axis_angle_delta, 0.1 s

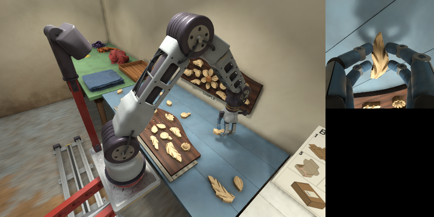R 827 -120 74, 1 0 -100, -53 -85 0, 19, tips 19 -18 145, 18 17 145, -18 22 146, -18 -24 146. Base. Camera 203 -402 669, 47 64 -60, 81 -58 1

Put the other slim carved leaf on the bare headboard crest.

position: -3.8 5.1 0.0; rotation: -0.01 0.03 1.00 16.5; gripper: 0.4; thumb: 0.0 0.4 -0.1; index: 0.0 -0.6 -0.2; middle: 0.0 -1.2 -0.4; ring: 0.0 1.3 -0.4
base: 0.0 0.0 0.0
